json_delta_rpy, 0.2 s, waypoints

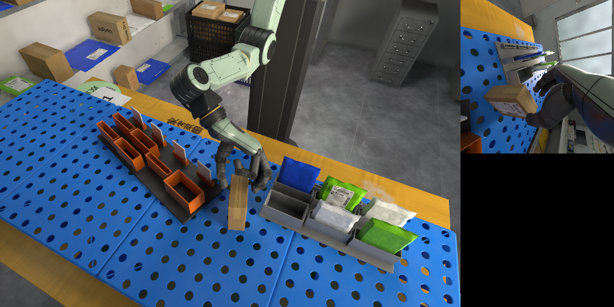R 688 17 230, 56 12 -82, -21 98 0, 57, tips 19 18 148, 30 94 150, 9 94 150, -13 48 79. Camera 1048 94 774, -62 -18 -76, -29 96 1

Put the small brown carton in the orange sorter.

{"arm": {"position": {"x": -0.4, "y": -1.1, "z": -20.0}, "rotation": {"roll": -0.1, "pitch": -0.3, "yaw": -0.4}, "grip": 0.47, "thumb": {"thumb_x": 0.0, "thumb_y": 2.5, "thumb_z": 0.0}, "index": {"index_x": 0.0, "index_y": -1.0, "index_z": 0.0}, "middle": {"middle_x": 0.0, "middle_y": -1.0, "middle_z": 0.0}, "ring": {"ring_x": 0.0, "ring_y": -0.2, "ring_z": -0.1}}}
